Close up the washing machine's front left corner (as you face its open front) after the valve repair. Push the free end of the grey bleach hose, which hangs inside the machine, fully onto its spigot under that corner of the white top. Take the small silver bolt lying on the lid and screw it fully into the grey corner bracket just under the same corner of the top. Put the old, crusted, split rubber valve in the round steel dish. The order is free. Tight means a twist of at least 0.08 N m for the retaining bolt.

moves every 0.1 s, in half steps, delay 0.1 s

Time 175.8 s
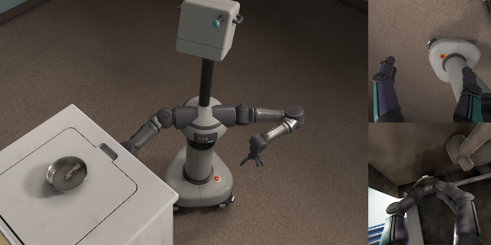C552 R486825415534425443430520432013t500489595i508513596m492514597e450854490 L595869486500600500400500494083t500550596i508451597m492451597e639821520

R511498485t500499500
Rt500498501
Ri500501501
Rt500497502
Rt500496502
R494498498t500495502
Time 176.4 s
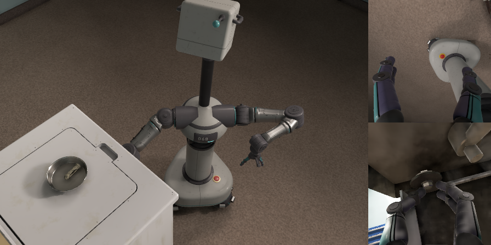C552 R488825413534425443430521432013t500489595i508514597m492514597e452855488 L595869486500600500400500494083t500550596i508451597m492451597e640821520

R488496497
R485496500t500495501
R486494503
R485494505
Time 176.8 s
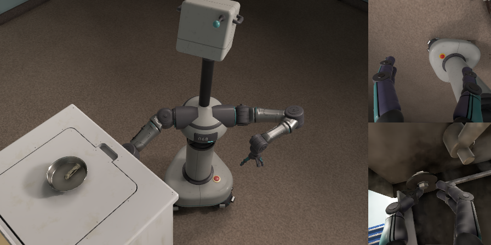C552 R486826412534426442430521432018t500485596i508514597m492514597e451854489 L595869486500600500400500494083t500550596i508451597m492451597e640821520

R484492507 L499498502
R486492507t500501500
R488492508t500503500
R489490506t500505499
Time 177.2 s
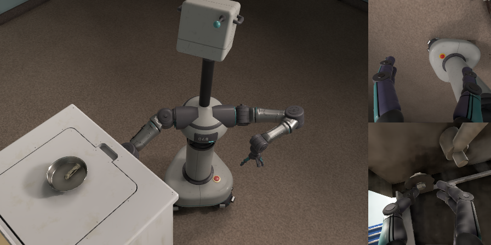C552 R484826413534426442430520432023t500480597i508514597m492514597e450854490 L595869486500600500400500494083t500550596i508451597m492451597e640821520

R495490502t500506499
Rt500507499
Rt500508498
Rt500509498
R489492500t500510498
R486492498t500510498
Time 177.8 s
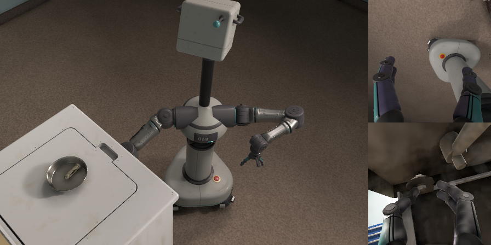C552 R484826413535426442430520432022t500481597i508514597m492514597e450854490 L595869486500600500400500494083t500550596i508451597m492451597e640821520

R486492498t500512497
R484492498t500514496
Rt500516496
R489492495t500517495
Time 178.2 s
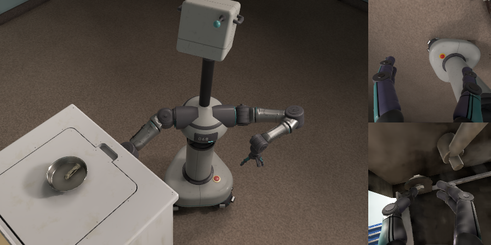C552 R483826413535426443430520432024t500478597i508514597m492514597e450853490 L595869487500600500400500494083t500550596i508451597m492451597e640821520

R492492494t500518495
Rt500517495
R496494494
Rt500518494
Rt500519494
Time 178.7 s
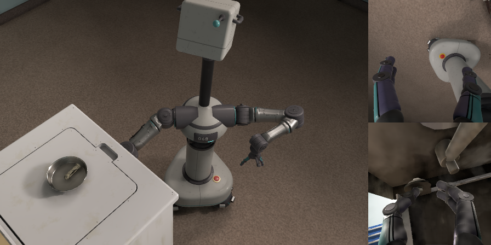C552 R482826413535425443430520431021t500481597i508514597m492514597e450853490 L595869487500600500400500494083t500550596i508451597m492451597e640821520

R498492490e506506496
R498492488t500520493
R497490486t500521493
R495490485
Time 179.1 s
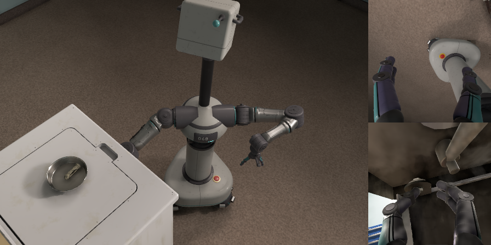C552 R482826413535425444431520431021t500481596i508514597m492514597e450854490 L595869487500600500400500494083t500550596i508451597m492451597e640821520

R493490484t500522492
R501500498500500500500t500522492i500501500m500501500
Rt500523492
Rt500521492
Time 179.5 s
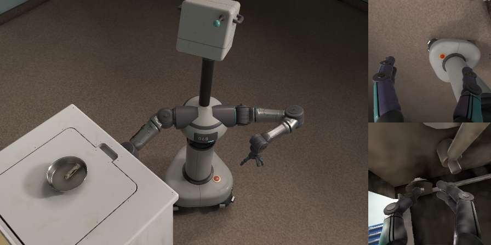C552 R482826414536425445431518429019t500484596i508515597m492515597e450854490 L595869487500600500400500494083t500550596i508451597m492451597e640821520

hold
hold
R497504501505506498500t500519492
R501504509508508497500
R506504507t500517492
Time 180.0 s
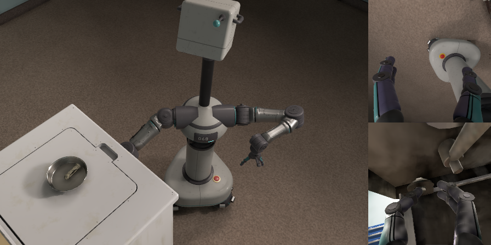C552 R483826415534425443430520431016t500488596i508515597m492515597e449854491 L595869487500600500400500494083t500550596i508451597m492451597e640821520

R513502505t500502499
R511500505t500487505
Rt500484506
Rt500488504
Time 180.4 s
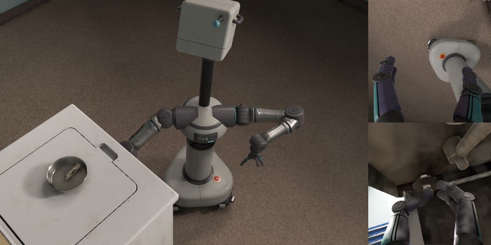C552 R484826416533426441429522433010t500494593i508515597m492515597e449855492 L595869487500600500400500494083t500550596i508451597m492451597e640821520

Rt500493502
R502500501503500499500
R510496502502504494500
R517492501503510493500
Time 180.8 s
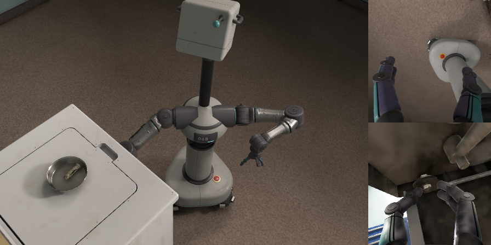C552 R485826416532426440429523433019t500484596i508515597m492515597e449855492 L595869487500600500400500494083t500550596i508451597m492451597e640821520

R515494495502520494500
R509494493501526498500
R505494493500522500500
R502492496500514500500t500497501
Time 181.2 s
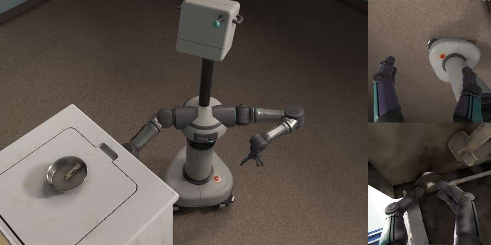C552 R487826415520426436421526445017t500487595i508515597m492515597e451858490 L595869487500600500400500494083t500550596i508451597m492451597e640821520

Rt500496501
hold
Rt500494502
hold
Rt500498502i500495500
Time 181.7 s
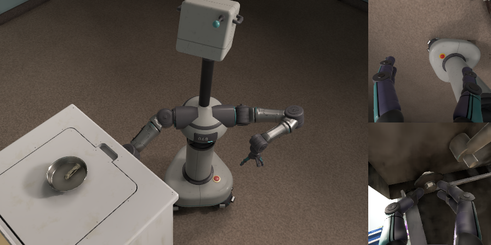C552 R487826414518426435419526448017t500487595i508515597m492515597e452858490 L595869486500600500400500494083t500550596i508451597m492451597e640821520

Ri500481493
Rt500509500i500480490
Rt500524490i500477487
R503494499t500527486i500477485
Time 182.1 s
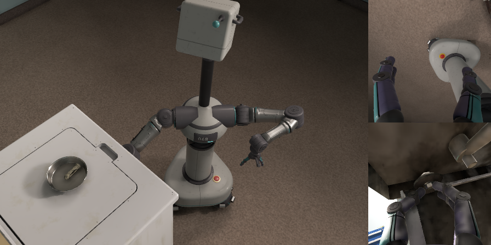C552 R487825414518426435419526448008t500492595i508508595m492515597e451858490 L595869486500600500400500494083t500550596i508451597m492451597e640821520

Ri500477485
Ri500476484
Rt500515490i500475484
Ri499476484
Ri499476484
Ri499476484
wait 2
R500494500500490500500
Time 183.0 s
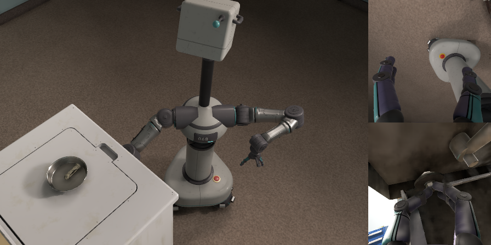C552 R488826414518426435419526448003t500498594i508509595m492515597e452858490 L595869486500600500400500494083t500550596i508451597m492451597e640821520

R498494499500480500500
R498492499500478500500e497496501
R500492500500478500500
R500492500498480499500
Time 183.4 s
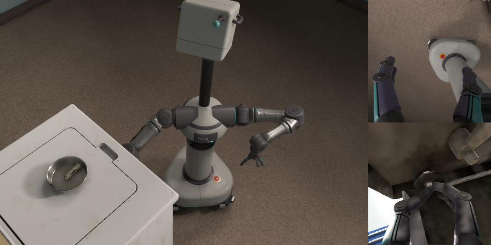C552 R487826414527427438427526437002t500498594i508508594m492515597e451857490 L595869486500600500400500494083t500550596i508451597m492451597e640821520

R499492502498482499500
hold
hold
hold
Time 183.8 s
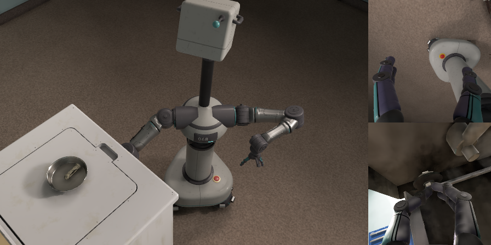C552 R487826414533426441433526430002t500498594i508508594m492515597e450856490 L595869486500600500400500494083t500550596i508451597m492451597e640821520

R501496503t500508495i500487494
R499500502t500500501i500499500
R498502499498504506500t500499500i500501500m500501500
R497504497494508508500
R499502493495506507500t500499499i500502500m500502500
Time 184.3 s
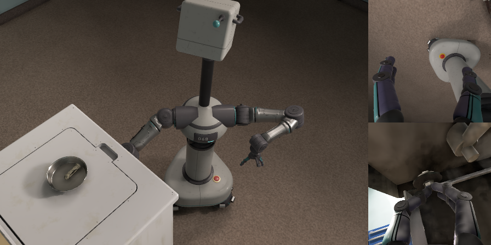C552 R487826414533426442431522431004t500496595i508508594m492516597e451855490 L595869487500600500400500494083t500550596i508451597m492451597e640821520

R501500492t500499499m500502500
R503500493t500498500i500503501m500503500
R504500495t500497500i500501500m500501500
Rm500499500
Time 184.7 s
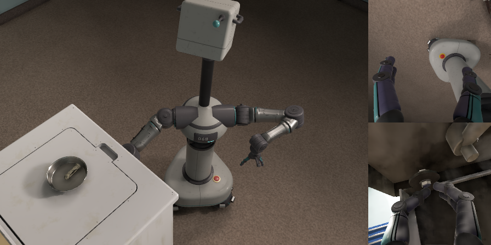C552 R487826412534426442430521432008t500495594i508511594m492518597e452855489 L595869487500600500400500494083t500550596i508451597m492451597e640821520

R500498500i500498500m500498500
Rt500498501m500497500
Rt500496501i500500501
Rt500495501i500502501m500499500
Rt500493501i500505502m500501500
